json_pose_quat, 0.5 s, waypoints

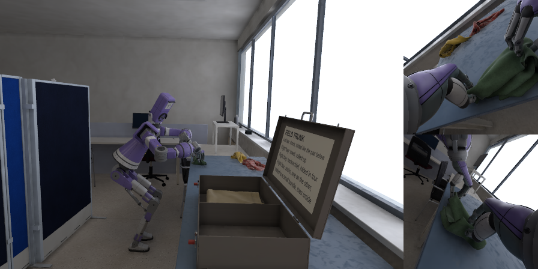R 520 -141 40, 12 33 -94, 31 88 35, 5, tips 17 39 123, 22 60 125, 4 59 125, -13 58 122. L 477 21 31, 0 0 -100, -99 -17 0, 4, tips 15 -39 123, 22 -58 125, 4 -59 125, -13 -58 122. Base. Camera 487 -2355 543, 2 99 -12, 100 -2 3
{"right": {"position": [0.520, -0.141, 0.040], "rotation": [0.031, 0.166, 0.970, 0.175], "gripper": 0.005, "thumb": [0.017, 0.039, 0.123], "index": [0.022, 0.060, 0.125], "middle": [0.004, 0.059, 0.125], "ring": [-0.013, 0.058, 0.122]}, "left": {"position": [0.477, 0.021, 0.031], "rotation": [0.001, -0.765, 0.644, 0.001], "gripper": 0.004, "thumb": [0.015, -0.039, 0.123], "index": [0.022, -0.058, 0.125], "middle": [0.004, -0.059, 0.125], "ring": [-0.013, -0.058, 0.122]}, "base": [0.000, 0.000, 0.000]}

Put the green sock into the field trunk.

{"right": {"position": [0.520, -0.141, 0.041], "gripper": 0.027, "thumb": [0.015, 0.024, 0.124], "index": [0.021, 0.068, 0.125], "middle": [0.004, 0.069, 0.125], "ring": [-0.013, 0.069, 0.122]}, "left": {"position": [0.476, 0.021, 0.031], "gripper": 0.027, "thumb": [0.015, -0.024, 0.124], "index": [0.021, -0.067, 0.125], "middle": [0.004, -0.068, 0.126], "ring": [-0.012, -0.069, 0.122]}}
